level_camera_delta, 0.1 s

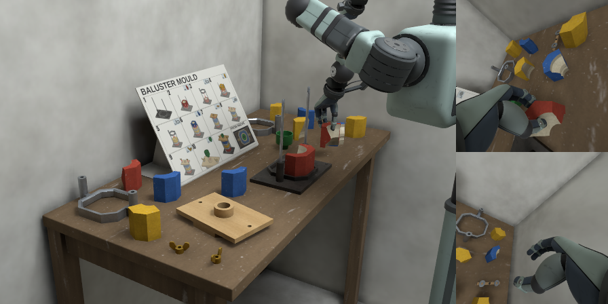R 381 257 1723, -1 100 0, -38 -1 93, 43, tips 13 11 104, 20 67 105, 5 67 105, -8 34 55. L 325 496 1511, 11 98 -18, 47 -21 -86, 23, tips 13 -21 104, 21 -57 105, 6 -57 105, -8 -34 51. Base. Camera 598, 0 36 93, 100 0 0

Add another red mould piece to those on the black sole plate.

R500500500500500500501t500500500i500500500m500500500r500499499 L500443500500504500485t503471488i497515495m499516493r500500499 B500500500
